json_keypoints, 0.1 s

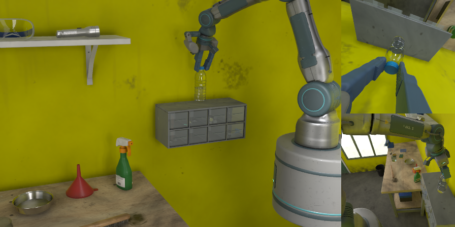R 575 -238 487, 29 -28 -92, 70 71 0, 30. Camera -12 1522 750, 37 -90 -25, -92 -38 1
{"arm": {"points": [540.3, -205.0, 597.5, 557.1, -256.2, 487.4, 592.2, -220.7, 487.5]}}

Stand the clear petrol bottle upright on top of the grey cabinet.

{"arm": {"points": [540.6, -205.5, 591.0, 567.8, -246.1, 480.9, 581.9, -231.9, 481.0]}}
